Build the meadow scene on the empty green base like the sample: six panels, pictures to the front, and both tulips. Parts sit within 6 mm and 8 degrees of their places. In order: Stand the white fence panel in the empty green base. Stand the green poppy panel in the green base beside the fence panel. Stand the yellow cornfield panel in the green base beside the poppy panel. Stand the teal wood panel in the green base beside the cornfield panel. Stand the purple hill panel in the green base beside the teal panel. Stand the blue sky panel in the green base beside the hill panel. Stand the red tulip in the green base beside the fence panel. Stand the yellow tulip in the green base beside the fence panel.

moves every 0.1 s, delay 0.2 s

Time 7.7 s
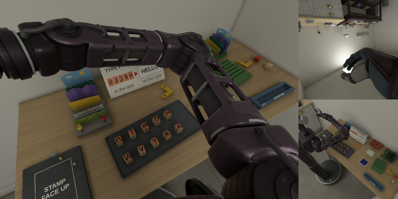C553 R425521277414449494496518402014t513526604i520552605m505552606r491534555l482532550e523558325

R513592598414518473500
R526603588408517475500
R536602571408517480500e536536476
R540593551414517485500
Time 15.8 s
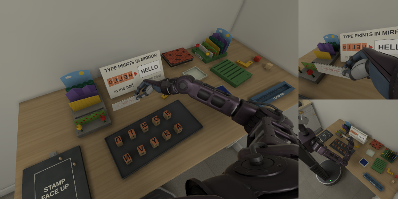C553 R486616342428560464453497588000t513533604i520544605m505544606r492536547l481535543e580591295

B502482500
B503475500
B504468500
B504462500
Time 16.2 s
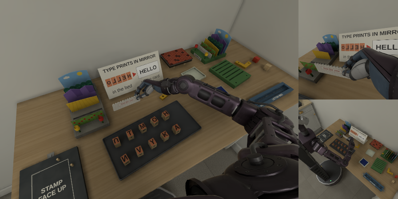C553 R486616342428560464453497588000t513533604i520544605m505544606r492536547l481535543e581591296

B505455500
Ri499494498m500492496 B505451500
B506447500
B506443500
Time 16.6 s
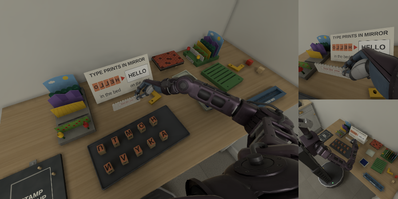C553 R486616342428560464453497588000t513533604i520544605m505544606r492536547l481535543e581591295

B507440500
B507439501
B507438501
B506437500
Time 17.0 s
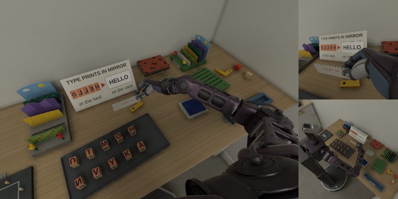C553 R486616342428560464453497588000t513533604i520544606m506543606r492536547l481535543e581591295

B506438500
B506439500
B507443500
B506446500
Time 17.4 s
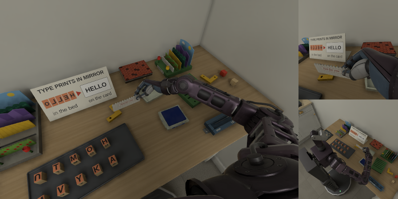C553 R486616342428560464453497588000t513533604i520544606m506543606r492536547l481535543e580591295

B506450500
B505454500
B504461500
B503467500
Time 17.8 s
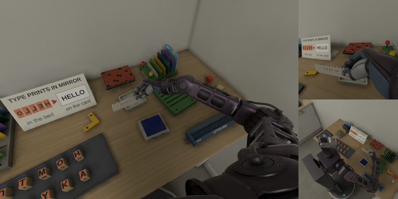C553 R486616342428560464453497588000t513533604i520544606m506543606r492536547l481535543e582591296

B503474500
B503480500
B502488500
hold
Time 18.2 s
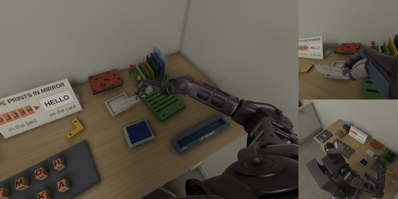C553 R485616342428560464453497588000t513533604i520544606m506543606r492536547l481535543e580591295

hold
hold
R507499500 B500500500
R517499502
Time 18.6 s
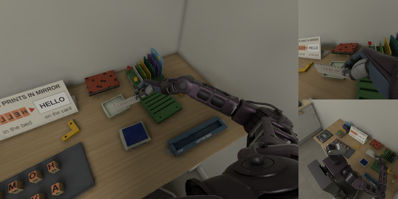C553 R485616342428559464453497588000t513533604i520544606m506543606r492536547l481535543e579591295

R528498503500499501500
R536498503501498502500
R543499504501498503500m498491495
R548500505501498504500
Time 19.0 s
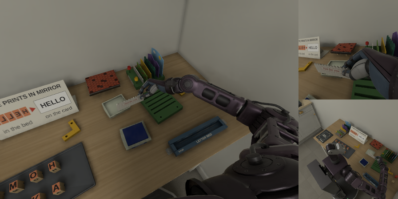C553 R491616342428559463452497588000t513533604i520544606m506543606r492536547l481535543e584589293

R549502505501497504500
R548504505501497504500
R540506504
R533508504500498502500
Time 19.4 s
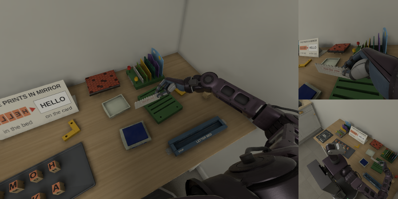C553 R510616345427556462450493586000t513533604i520544606m506543606r492536547l481535543e590587287

R522510502
R512511501
R504508500
hold
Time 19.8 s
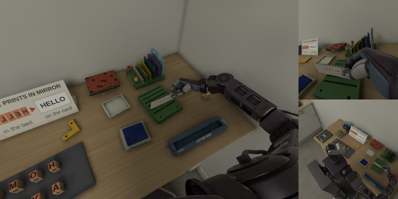C553 R524619346426554460448491585000t513533604i520544606m506543606r492536547l481535543e592588283

R499500499
hold
Rt501514494i499495498m499492495
hold
hold
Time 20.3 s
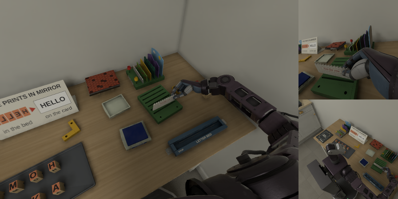C553 R525621346426554460448491585000t513533604i520544606m506543606r492536547l481535543e591589283

R499499501
hold
hold
hold
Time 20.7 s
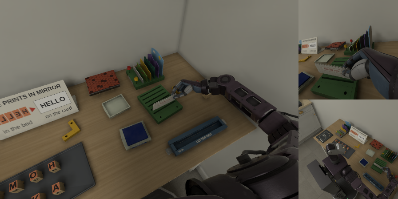C553 R525621347426554460448491585000t513533604i520545606m507543605r492536547l481535543e591589283

R501503498501499502500
R503506498501498504500
R502506498
R500504499
R499505499
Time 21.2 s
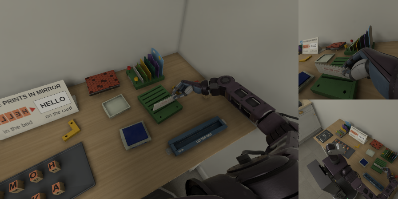C553 R526622346425553460447489584000t513533604i520545606m507543605r492536547l481535543e590591283

R499507499
R499505500
hold
hold
